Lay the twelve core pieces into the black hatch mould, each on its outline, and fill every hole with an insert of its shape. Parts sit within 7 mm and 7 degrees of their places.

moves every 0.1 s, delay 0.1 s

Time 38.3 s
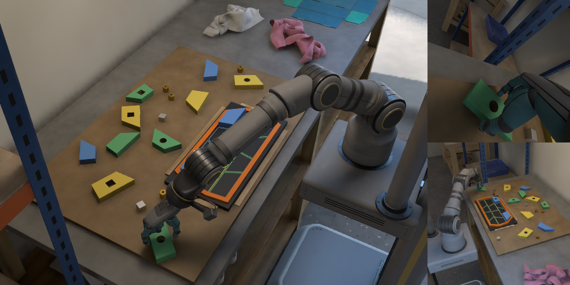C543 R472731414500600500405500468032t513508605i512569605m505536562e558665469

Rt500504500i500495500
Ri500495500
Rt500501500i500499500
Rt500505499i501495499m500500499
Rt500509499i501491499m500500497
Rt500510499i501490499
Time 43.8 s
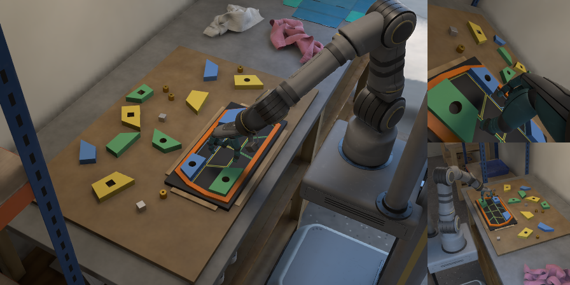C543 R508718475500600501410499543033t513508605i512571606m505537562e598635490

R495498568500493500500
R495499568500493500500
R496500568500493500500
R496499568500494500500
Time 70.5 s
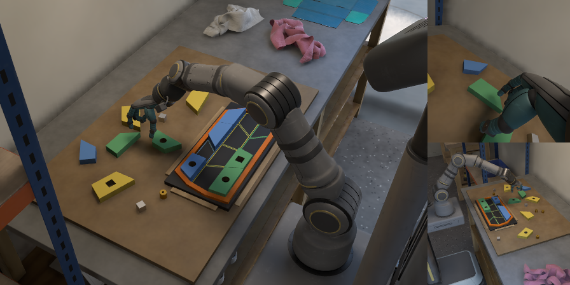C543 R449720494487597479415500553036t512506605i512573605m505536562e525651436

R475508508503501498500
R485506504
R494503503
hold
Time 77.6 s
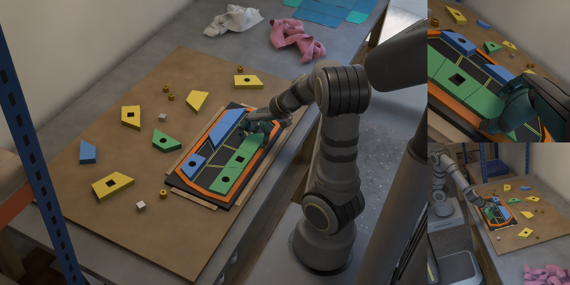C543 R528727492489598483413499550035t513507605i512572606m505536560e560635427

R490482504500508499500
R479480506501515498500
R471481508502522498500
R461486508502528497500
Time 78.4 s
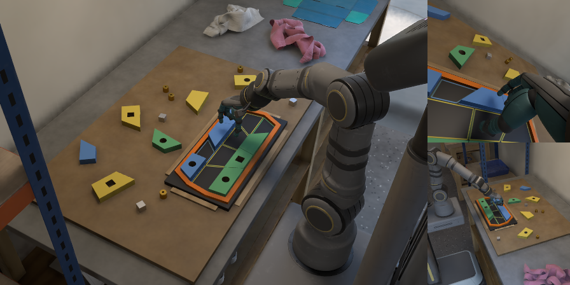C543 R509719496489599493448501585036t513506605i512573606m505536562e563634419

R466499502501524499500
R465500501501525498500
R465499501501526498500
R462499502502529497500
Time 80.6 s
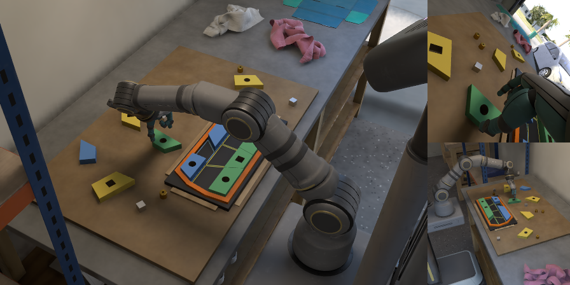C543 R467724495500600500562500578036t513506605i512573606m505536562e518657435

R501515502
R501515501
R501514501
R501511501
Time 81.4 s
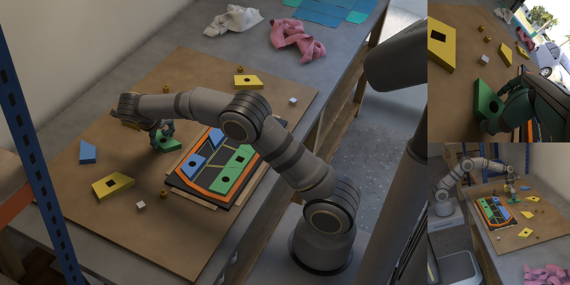C543 R467731496500600500562500578032t513509605i512570606m505536562e517659436

Rt500503500i500497500
Rt500503500i500496500
Rt500504500i500496500
Ri500495500
Rt500502500i500497500
Rt500506499i501494499m500500499
R500499501t500510498i501491498m500500497
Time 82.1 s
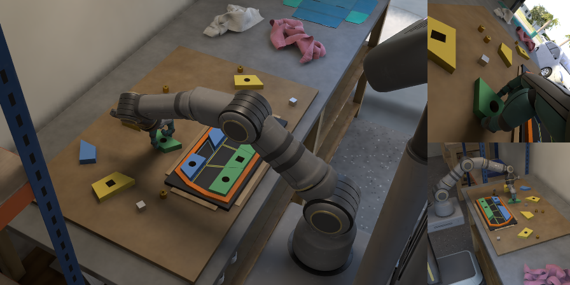C543 R467731496500600500562500578027t513512605i512567606m505536562e517659436

R500494501
R500488500t501511499i501489499m500500497
R501479500t501511499m500500497
R502473500500499500500
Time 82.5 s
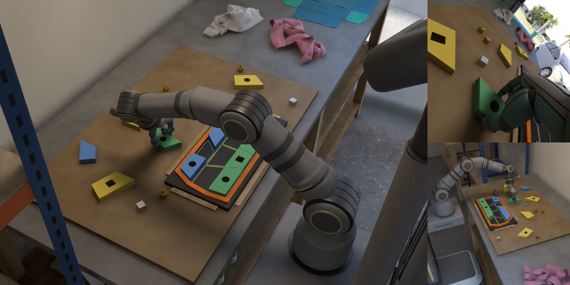C543 R467729496500600500562500578026t513513604i513566605m505536558e518658436

R505469501500496500500m500500497
R511470503500492500500
R522477505500485500500
R532486507500478500500m500500498
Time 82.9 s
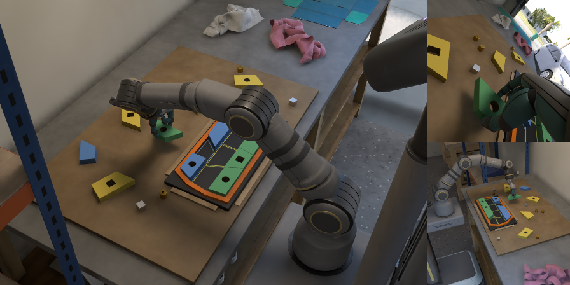C543 R469719496500600500557500582026t513513605i513566605m505536555e523652434

R542493508500471500500
R549497510499466500500
R553499510499463500500m500501499
R554500510500463499500
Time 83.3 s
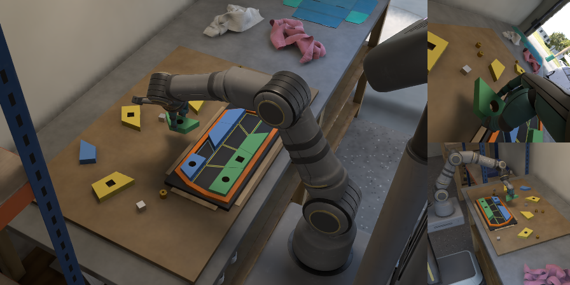C543 R483716499500600500526500597026t513513605i513566605m505536554e541640429

R554501509500463500500
R553501509500463500500
R548500509499466500500
R542499509500470500500
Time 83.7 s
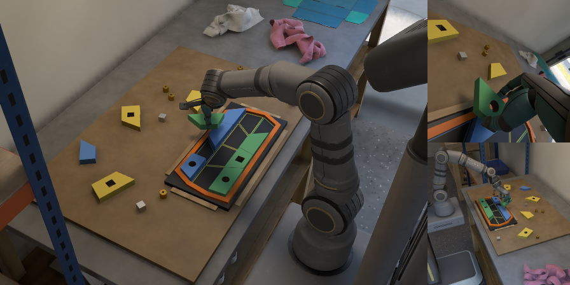C543 R502717502500600500481500598026t513513605i513566605m505537553e557635423

R538500508500473499500
R537501508500474499500
R536502508500474499500
R536503508500473500500
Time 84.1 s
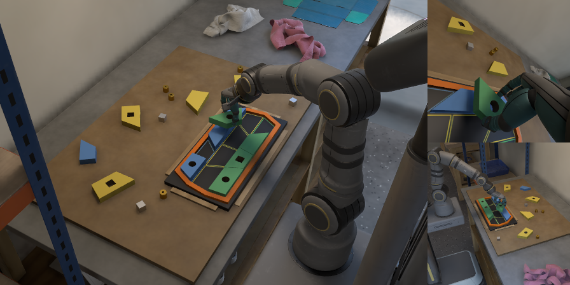C543 R516717505501600499451501587026t513513605i513566605m505537553e561634421

R539505508500470500500
R541506509500469501500
R538507509501471501500
R531507508501476501500
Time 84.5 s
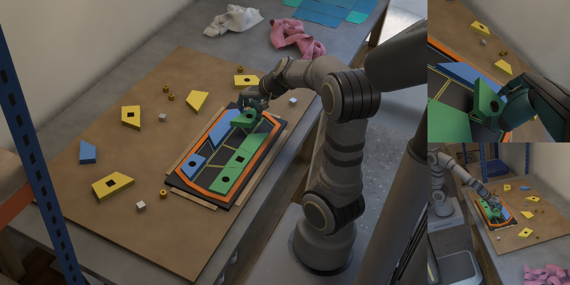C543 R530719507500600499424501566026t513513605i513566605m505537553e561635426

R521507505501483500500
R512505503500490499500
R505503501
hold
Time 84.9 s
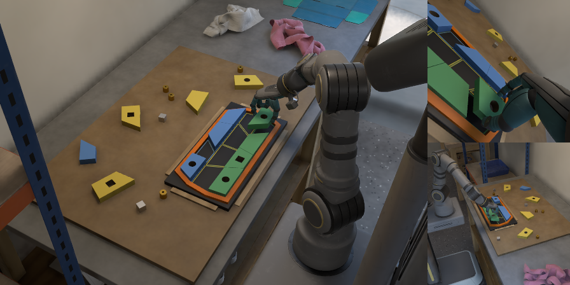C543 R537721509500600500413500550026t513513605i513566605m505537553e559636431

R500501500500500500500
hold
hold
R499502500500499500500
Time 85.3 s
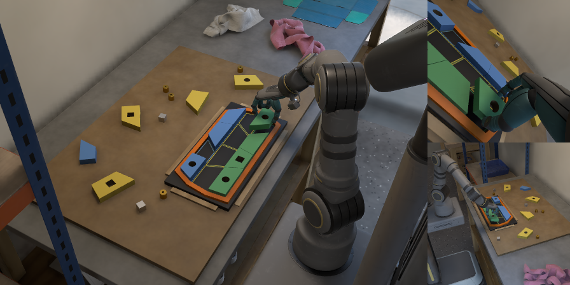C543 R538721509500600500413500549026t513513605i513566605m505537553e559636431

R499505500500499501500
R500508500
R500510500
R500511500
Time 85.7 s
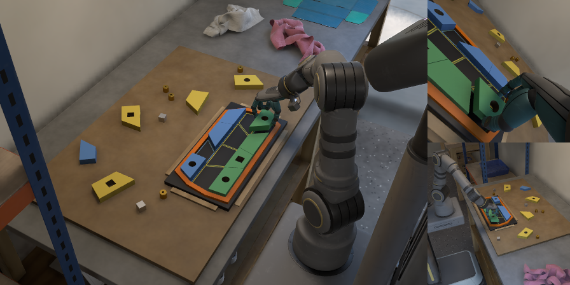C543 R538723509499600500413499549026t513513605i513566605m505537553e559637432

R499511500
R500510500
R500508500
R501506500
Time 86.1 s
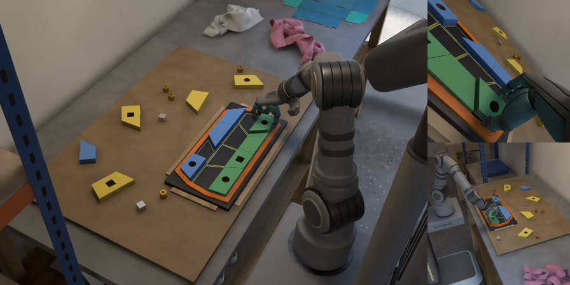C543 R538727509499600500413499548026t513513605i513566605m505537553e558637434

R501504500
hold
hold
hold
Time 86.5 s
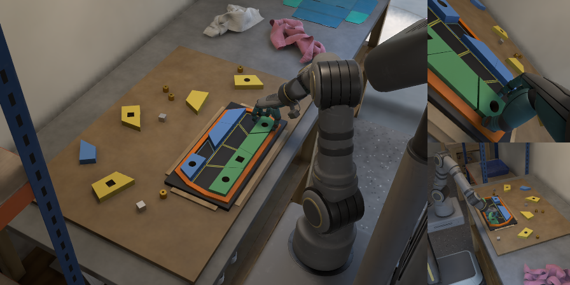C543 R538728509499600500413499549026t513513605i513566605m505537553e558637434

Rt501508499i500492499
Rt500503500i500497500
Rt500499500i500501500
Rt500499500
Rt500498500i500502500
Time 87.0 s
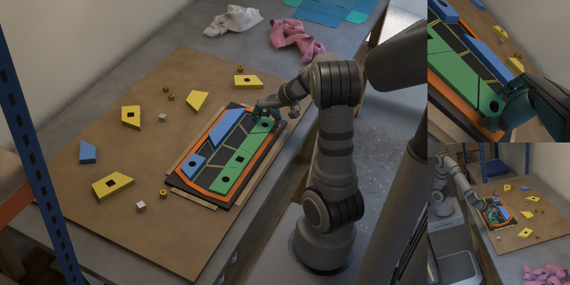C543 R538728509499600500413499549030t513511605i512568606m505537553e558637434

Rt500498500i500502500
Rt500496500i500504500
Ri500503500m500499502
Rm500500505
Rm500499506
Rm500499506
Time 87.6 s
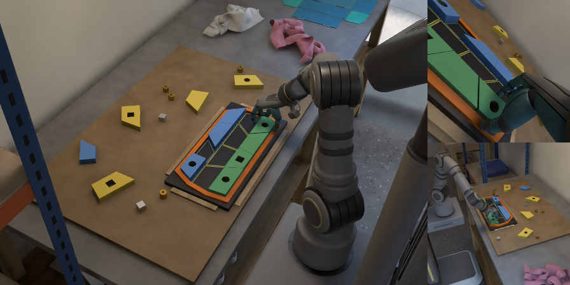C543 R538728509499600500413499549034t513507605i512571606m505537556e558637434

R499496500m500500505
R499492500t500497500i500503500
R495486503t500495500i500505500
R489482507500499500500
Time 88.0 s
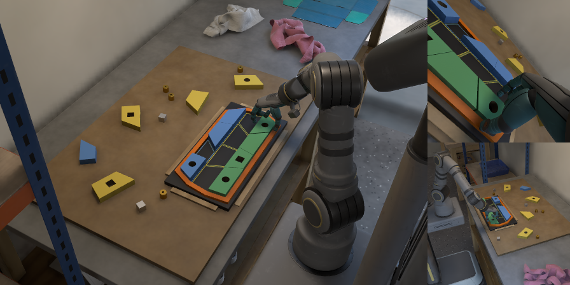C543 R538727509499600500413499549036t513506605i512573606m505537562e558637433

R479480515500498500500
R470480521500497500500
R460485527500497500500
R454491531500496500500
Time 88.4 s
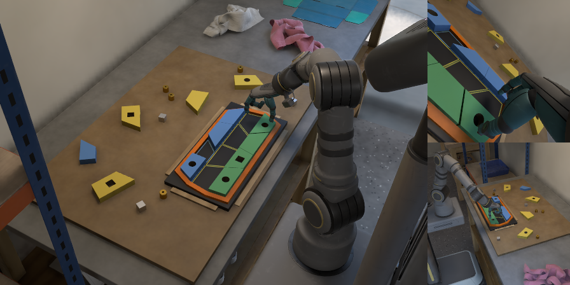C543 R531720514499600500411499546042t513502605i512576606m505537562e556638436

R450496534500495500500
R449499535500495500500
R449501535501495500500e471525531
R449503534501496500500
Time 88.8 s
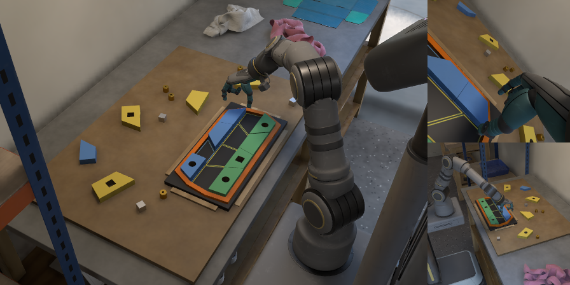C543 R514718526500600499409500541042t513502605i512576606m505537562e547645447

R451506534501496500500
R454508532501496500500
R461509528
R469509522501497501500
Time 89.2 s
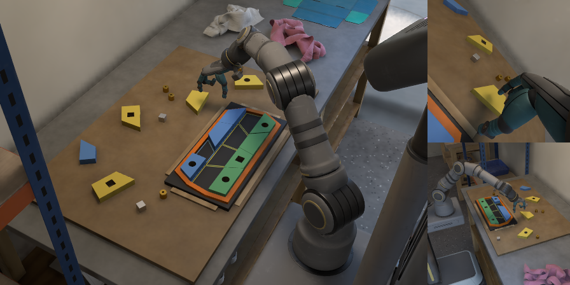C543 R497720537501600500407501536042t513502605i512576606m505537562e538657457

R479507515
R487505509
R493503504
R497501502500500500500
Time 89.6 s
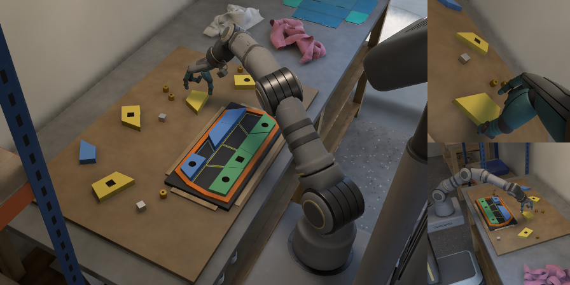C543 R490723542500600500406500535042t513502605i512576606m505537562e536664462

hold
hold
hold
R500504500
R500508500
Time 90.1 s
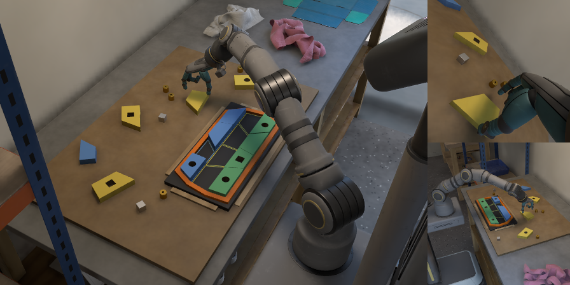C543 R489723542500600500406500535042t513502605i512576606m505537562e536664462

R499513500
R499515500
R499515500
R499514501
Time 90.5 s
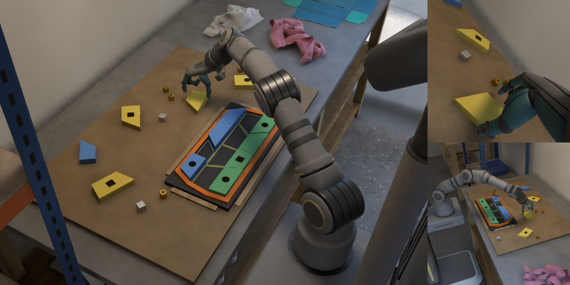C543 R489727542500600500406500535042t513502605i512576606m505537562e536665463

R499511501
R500508501
R500504500
hold
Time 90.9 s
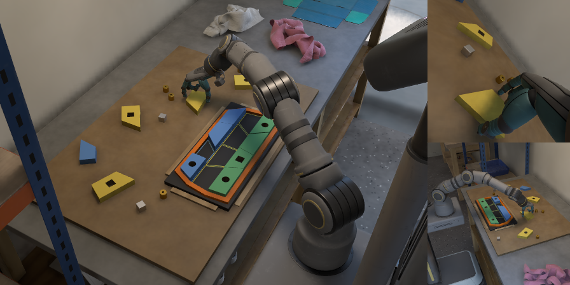C543 R489731543500600500406500535042t513502605i512576606m505537562e536666463

hold
Rt500502500i500499500
Rt500504500i500497500
Rt500504500i500496500
Rt500504500i500496500
Rt500503500i500496500
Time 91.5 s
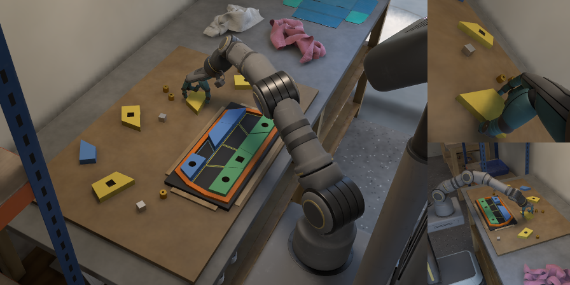C543 R489731543500600500406500535036t513506605i512573606m505537562e536666463

Rt500503500i500496500
Rt500503500i500496500
Rt500501500i500499500
Rt501505500i501495500m500500499
Rt501509499i501491499m500500497
R500498500
R500494500t500511499i501489499m500500497
R500488500t500512499m500500497
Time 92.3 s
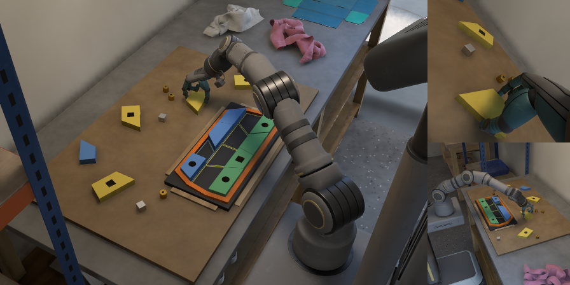C543 R489731543500600500406500535032t513508604i513569605m505537559e536666463

R500479500
R501472499m500500497
R504469497
R510471493500501499500
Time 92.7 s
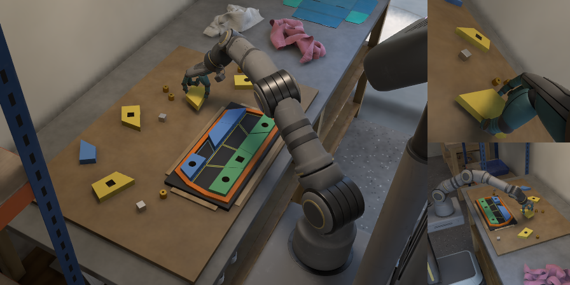C543 R489724542500600500406500535032t513509604i513569605m505537556e536664462

R519478487499502499500m500500498
R529486480499504498500
R538493474499505498500
R544497470499505497500m500501499e514466468
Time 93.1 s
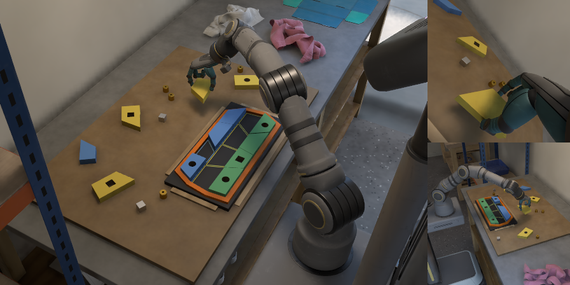C543 R496717538501600500407501537032t513509604i513569605m505537554e540654455

R548500468499505497500
R548503467498505497500
R547505468498505497500
R544507470498505497500
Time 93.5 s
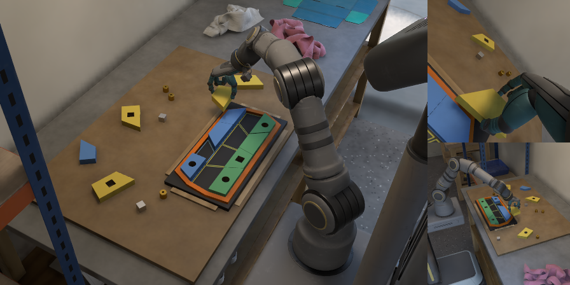C543 R512717526504600499410504543032t513509604i513569605m505538553e546644444

R538508475498504497500
R530508480498504497500
R521507487
R512505492
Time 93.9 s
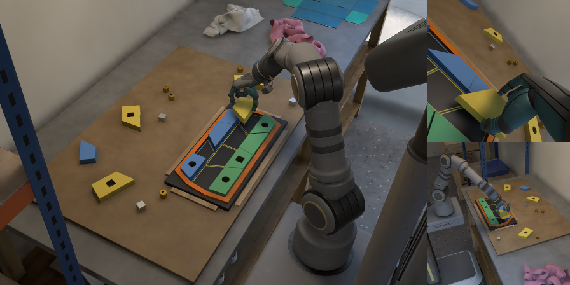C543 R525720518507600497412508548032t513509604i513569605m505538553e552639438

hold
R502501499
Rt501511499i500489499
hold
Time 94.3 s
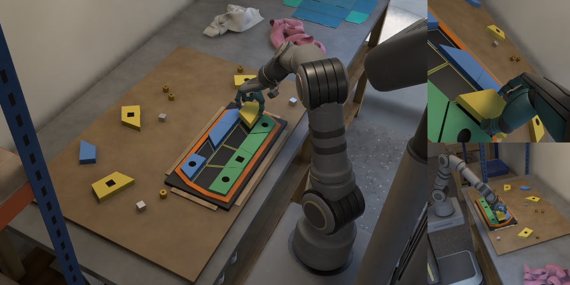C543 R527721516508600496413508548032t513509604i513569605m505538553e552639437

hold
R499502500500501500500
R499505501
R499507501
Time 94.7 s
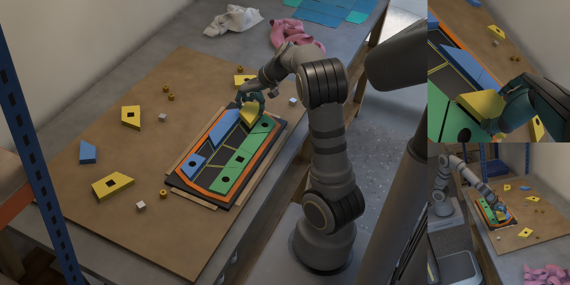C543 R527721516508600496413509549032t513509604i512569605m505538553e552639437

R499507501
R498505500
R496503500501500501500
R497502500502500503500
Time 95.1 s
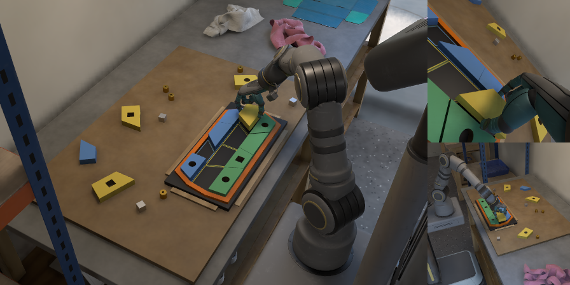C543 R527723516508600496413508549032t513509604i512569605m505538553e552640438

R499502500503500505500
R503503501503500505500
R504503502503500505500t501508500i501492500
R504503502t500503500i500497500
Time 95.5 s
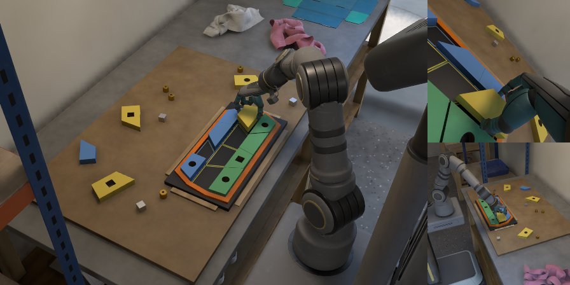C543 R527724517502600499413502549032t513509604i512569605m505538553e553639438

R502503501t500499500i500501500
Rt500499500i500501500
Rt500498500i500502500
Rt500498500i500502500
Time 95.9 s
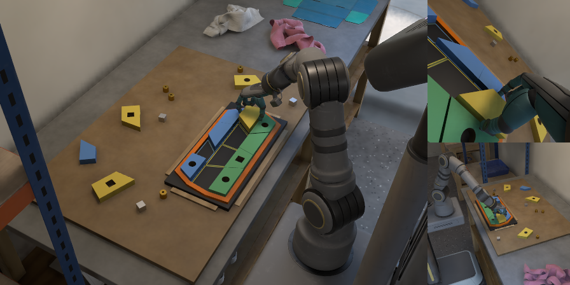C543 R528725517500600500413500549035t513507604i512571605m505538553e553640439

Rt500496500i500504500
Rt500497500m500499502
Rm500500505
R497499499t500502500i501499500m500499509
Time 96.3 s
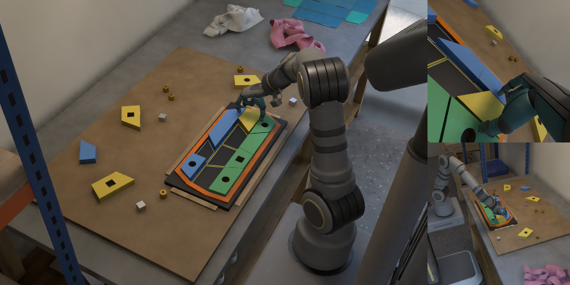C543 R528725517500600500413500549040t513504604i512575605m505537554e553640439

R491497497500499500500t500507500i501494500m500499506
R479493494501496500500t500504500i501496500m500500504
R465488490502494499500t500504500i500496500m500500501
R450485485502491499500t500499500i499500500m500500501
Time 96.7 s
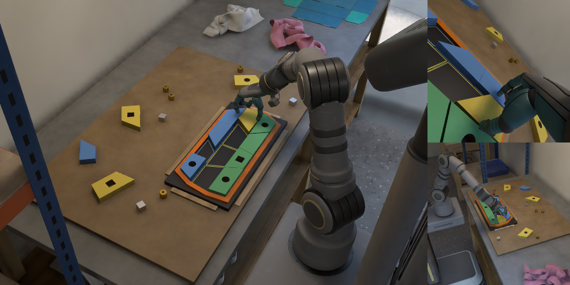C543 R524724516500600501412500547033t513508604i513571605m505537561e553639437

R438484481503490498500t500499500i500501500
R430487478503488499500t500499500i500501500
R427491477504487499500
R426495477504487499500
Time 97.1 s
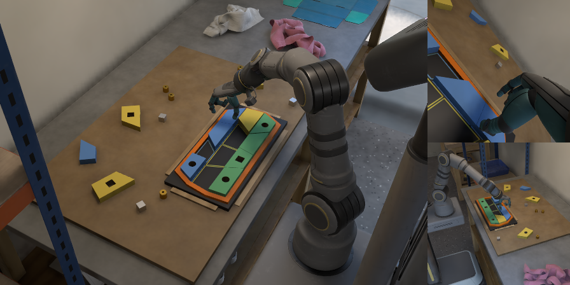C543 R502719509502600505407500536033t513508604i513571605m505536562e549639434

R426498477504487499500
R426500477504488499500
R427500477504488500500
R427500477504487500500
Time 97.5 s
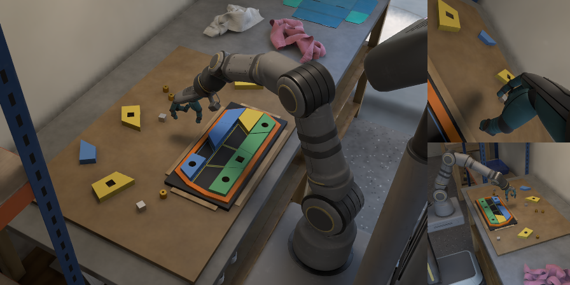C543 R477718501503599510402501521033t513508604i513571605m505536562e540642434

R427500477504487500500
R427501477504487500500
R427502477504487500500e460527501
R428504477504488501500
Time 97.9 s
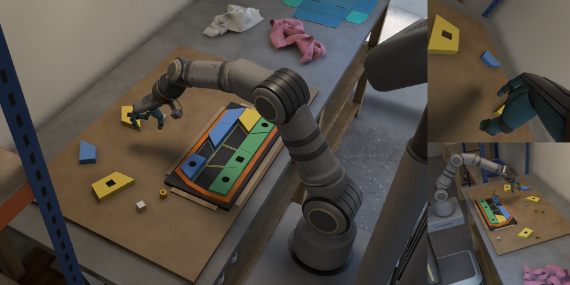C543 R451718493501599515400501506033t513508604i513571605m505536562e528649436

R430506478504488501500
R437508480504489501500
R447509484503491501500
R461508488502493501500
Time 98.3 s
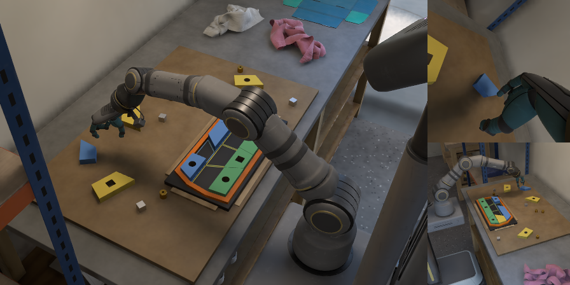C543 R427720486499598519400501491033t513508604i513571605m505536562e515662437

R475506493
R487504496501497501500
R495502499
hold
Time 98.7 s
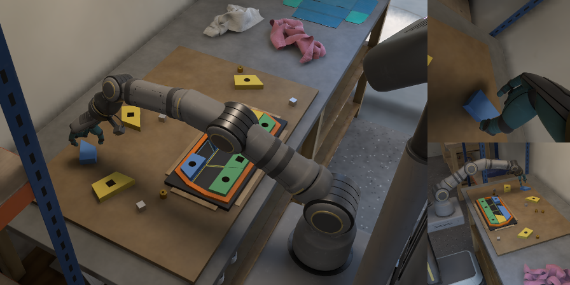C543 R419723483498598520401500486033t513508604i513571605m505536562e511669438

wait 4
R501499501
hold
hold
R500504502
R499508502
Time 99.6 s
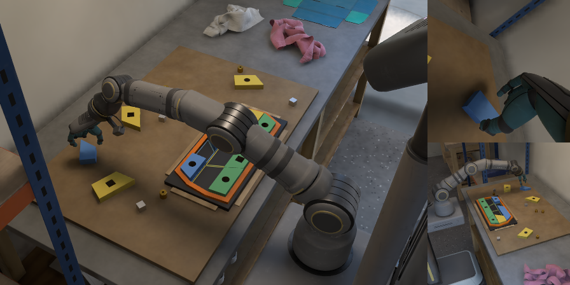C543 R419723483497598521401500486033t513508604i513571605m505536562e511669438

R499513503
R498514503
R499515504
R498514504
